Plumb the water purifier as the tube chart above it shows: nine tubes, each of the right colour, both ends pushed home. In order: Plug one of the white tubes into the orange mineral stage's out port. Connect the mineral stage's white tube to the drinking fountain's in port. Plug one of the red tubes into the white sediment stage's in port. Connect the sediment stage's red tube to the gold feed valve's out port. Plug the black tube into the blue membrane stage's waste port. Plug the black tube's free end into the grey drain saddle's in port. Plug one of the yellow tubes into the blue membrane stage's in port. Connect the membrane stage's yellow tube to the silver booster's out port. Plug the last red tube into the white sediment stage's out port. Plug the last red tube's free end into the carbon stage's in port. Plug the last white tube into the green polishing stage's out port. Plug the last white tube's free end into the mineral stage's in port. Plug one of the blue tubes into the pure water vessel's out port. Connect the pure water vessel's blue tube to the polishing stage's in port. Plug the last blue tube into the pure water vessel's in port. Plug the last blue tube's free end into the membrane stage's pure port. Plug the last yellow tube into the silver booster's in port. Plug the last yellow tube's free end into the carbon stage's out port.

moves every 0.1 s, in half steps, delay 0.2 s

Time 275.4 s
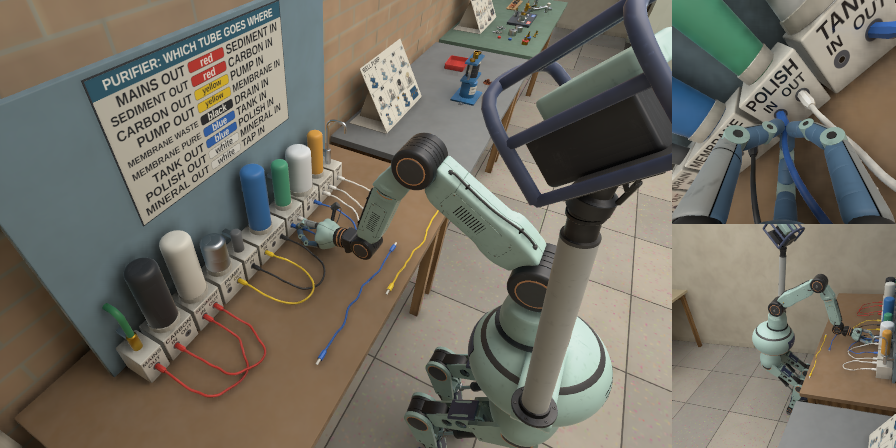C543 R470730495419527553537592510002t500492646i506508645m494508645e544631445

R502500500i499483499m508480491
R506498496t500507496i498496498m502495497
R504498498t500512493m502496497
R500498500t500510495
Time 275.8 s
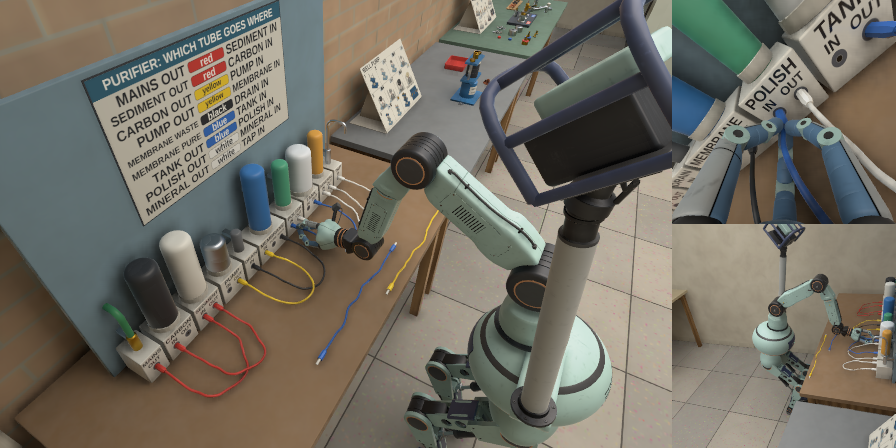C543 R471731494419527553537592510002t500490647i506506646m494505646e544631445

Rt500508497m503496498
Rt500506497
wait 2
Rt500490498i511503501m491503500
Rt500489499
Rt500486500i510504501m490504500
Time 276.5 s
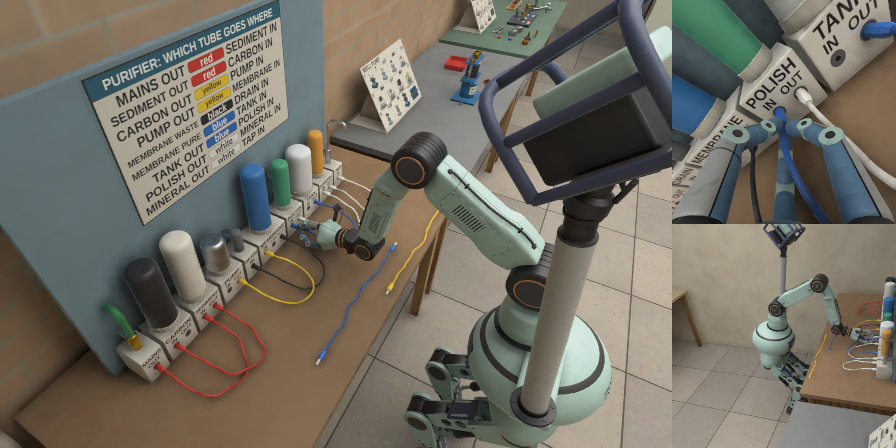C543 R471730494419527553537592510004t500489647i507507645m493506646e544630445

Rt500481502
Rt500480502
Rt500480500
Rt500482499
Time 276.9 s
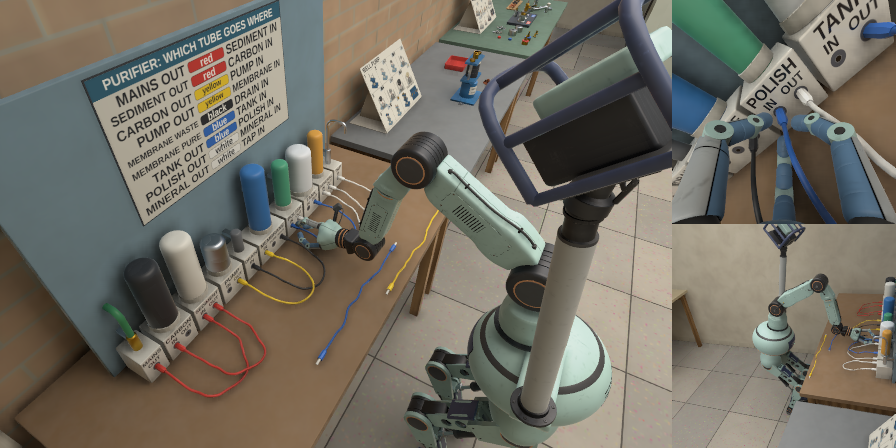C543 R471730494419526553537592510027t500473647i516509646m484510646e544630445

hold
hold
hold
hold
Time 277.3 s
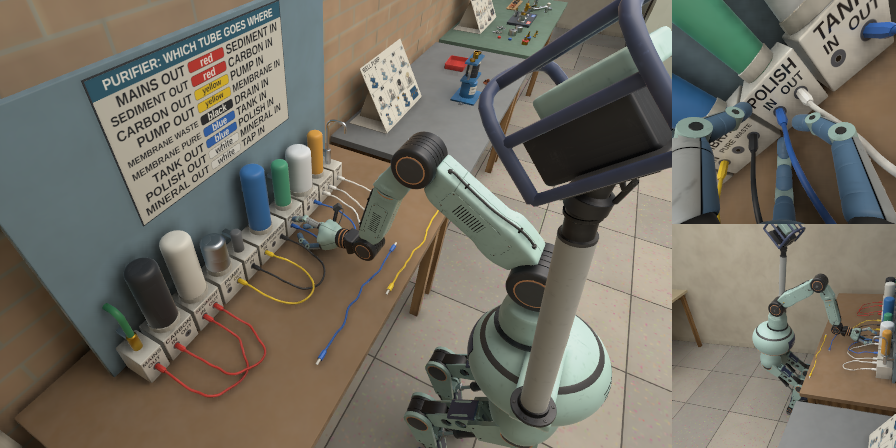C543 R471730494419527553537592510045t500449647i516510646m482511646e544630445

R504490498
R510478495500500498500
R519464489504498494500
R523456487511496489500
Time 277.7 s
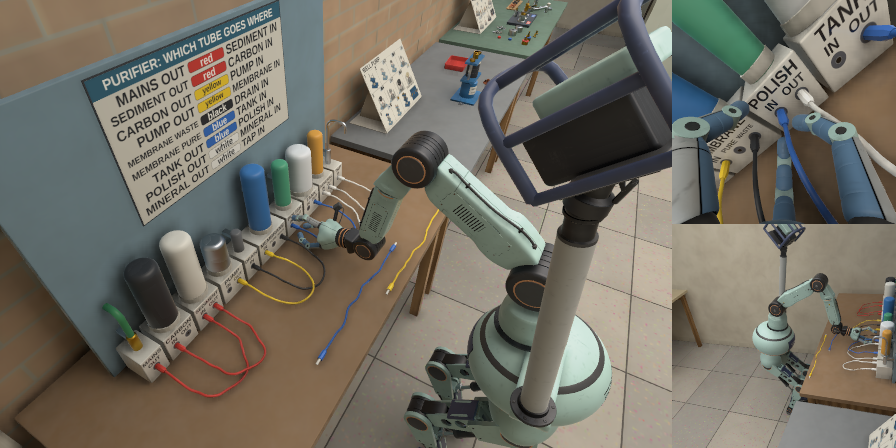C543 R472728493419527553537592510046t500448647i517510646m482511646e545628445

R523458487519492479500
R519466489528486470500
R517474489534482462500
R517476491538480458500
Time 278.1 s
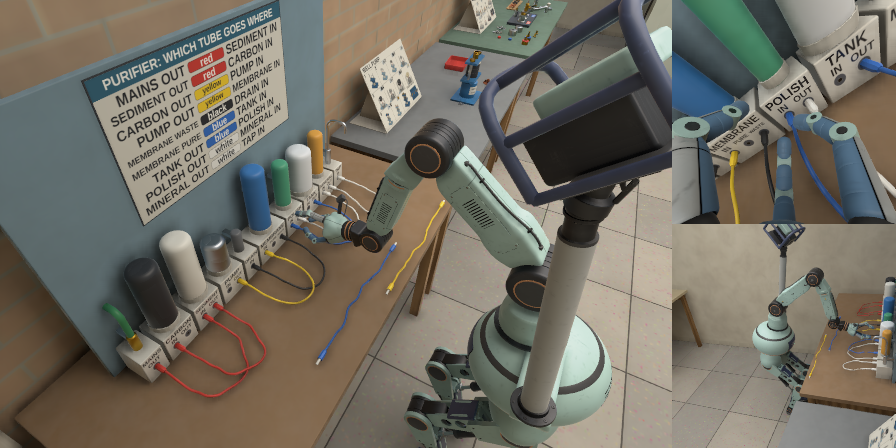C543 R477719491420532552549583525046t500448647i517511646m482511646e552618441

R517476491538478458500
R517476491538478460500
R517478491538476460500
R515478491538474460500
